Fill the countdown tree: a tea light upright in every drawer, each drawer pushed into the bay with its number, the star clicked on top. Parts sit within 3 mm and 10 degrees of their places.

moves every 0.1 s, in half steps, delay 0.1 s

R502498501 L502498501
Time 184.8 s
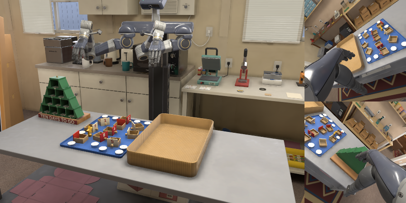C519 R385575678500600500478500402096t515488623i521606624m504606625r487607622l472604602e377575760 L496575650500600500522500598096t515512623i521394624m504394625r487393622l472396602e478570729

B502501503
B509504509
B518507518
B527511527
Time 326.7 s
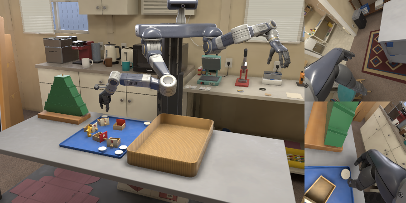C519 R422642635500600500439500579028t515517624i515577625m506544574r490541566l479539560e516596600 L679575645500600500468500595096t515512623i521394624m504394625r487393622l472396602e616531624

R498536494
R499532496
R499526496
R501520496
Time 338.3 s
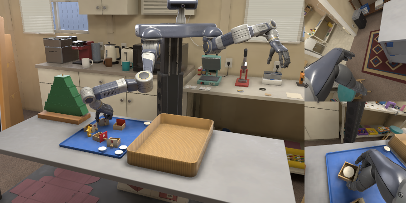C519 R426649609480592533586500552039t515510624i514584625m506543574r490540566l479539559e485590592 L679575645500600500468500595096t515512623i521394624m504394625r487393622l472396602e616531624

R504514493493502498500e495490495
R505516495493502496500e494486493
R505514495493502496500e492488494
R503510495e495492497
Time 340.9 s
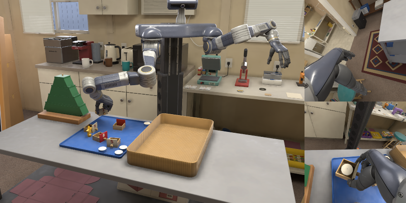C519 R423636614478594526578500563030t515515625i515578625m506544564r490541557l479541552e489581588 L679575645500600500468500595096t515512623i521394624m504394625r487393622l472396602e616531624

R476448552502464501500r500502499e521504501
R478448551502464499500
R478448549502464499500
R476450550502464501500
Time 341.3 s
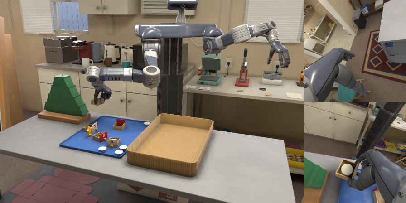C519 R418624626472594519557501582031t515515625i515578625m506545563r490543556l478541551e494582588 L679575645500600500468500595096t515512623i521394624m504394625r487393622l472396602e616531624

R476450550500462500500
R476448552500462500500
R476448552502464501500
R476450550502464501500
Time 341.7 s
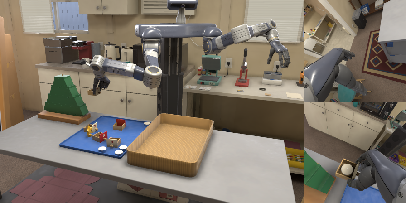C519 R412612637467594510531501595031t515515625i515578625m506545563r490543556l478541551e495582588 L679575645500600500468500595096t515512623i521394624m504394625r487393622l472396602e616531624

R476450550500464500500
R476448550500464500500
R476450550502462499500
R476450550502462501500
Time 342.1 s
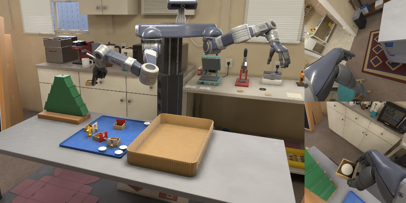C519 R406601649466594500504501600031t515515625i515578625m506545563r490543556l478541551e490577587 L679575645500600500468500595096t515512623i521394624m504394625r487393622l472396602e616531624

R475454548501464502500e443446496
R474462544500464500500e436438500
R471474541502464499500e434446507
R470484535502462501500e434448515
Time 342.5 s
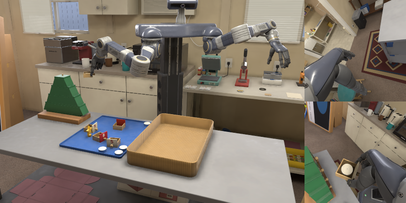C519 R399590661468594489472501596031t515515625i515578625m506545563r490543556l478541551e474563586 L679575645500600500468500595096t515512623i521394624m504394625r487393622l472396602e616531624

R468496529501462502500
R465508526501464502500
R462522520502464501500
R460536512502464499500
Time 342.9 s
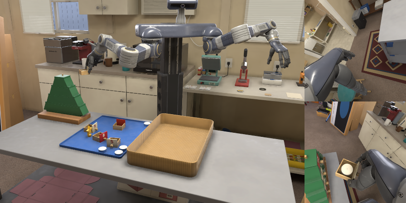C519 R391590668471594481446501584031t515515625i515578625m506545563r490543556l478541551e460556591 L679575645500600500468500595096t515512623i521394624m504394625r487393622l472396602e616531624

R458552505500462500500
R456568499500462500500
R457576493500466500500
R458580488501468502500e462540535
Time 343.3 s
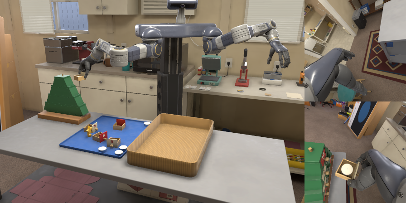C519 R383600669477594474427501568031t515515625i515578625m506545563r490543556l478541551e451559597 L679575645500600500468500595096t515512623i521394624m504394625r487393622l472396602e616531624

R462578487501470502500e467540533
R466572490500474500500e471540532
R471562491500476500500e473534532
R475552492500480500500
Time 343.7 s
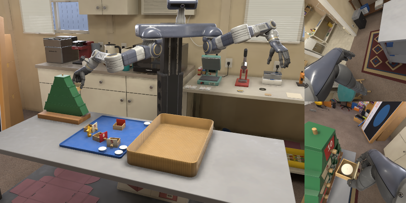C519 R374617667483594470413501550031t515515625i515578625m506545563r490543556l478541551e444567604 L679575645500600500468500595096t515512623i521394624m504394625r487393622l472396602e616531624

R480542493500484500500
R481534492501486502500
R490522494501492502500
hold
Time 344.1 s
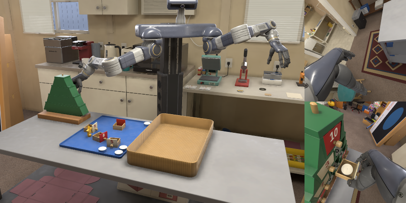C519 R369627665488594468407500537031t515515625i515578625m506545563r490543556l478541551e441573609 L679575645500600500468500595096t515512623i521394624m504394625r487393622l472396602e616531624

R501500498
hold
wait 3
R501498498
hold
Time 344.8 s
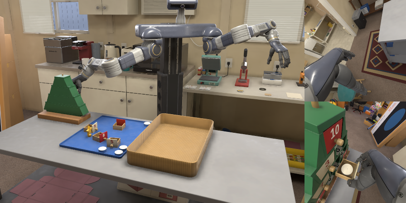C519 R368628665488594468407500536031t515515625i515578625m506545563r490543556l478541551e441574609 L679575645500600500468500595096t515512623i521394624m504394625r487393622l472396602e616531624

hold
R500500492
R498502486
R495502481
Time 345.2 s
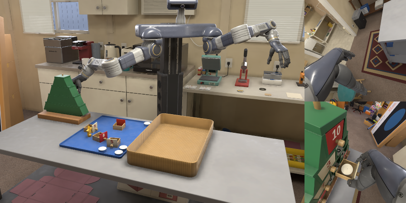C519 R368628664488594468407500536031t515515625i515578625m506545563r490543556l478541551e441574609 L679575645500600500468500595096t515512623i521394624m504394625r487393622l472396602e616531624

R494500479500502500500
R493500475
R493502473
R491502473e504490493
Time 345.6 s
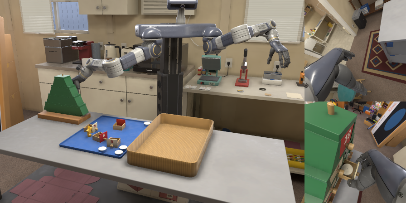C519 R366628659487594468407500537031t515515625i515578625m506545563r490543556l478541551e443574607 L679575645500600500468500595096t515512623i521394624m504394625r487393622l472396602e616531624

R491502473
R494502477
R497502480
R499502488
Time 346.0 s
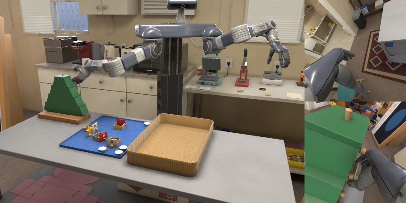C519 R364628654487594468407500537031t515515625i515578625m506545563r490543556l478541551e445573604 L679575645500600500468500595096t515512623i521394624m504394625r487393622l472396602e616531624

hold
hold
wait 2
Rt503527494i503473494
Rt501509499i501491499
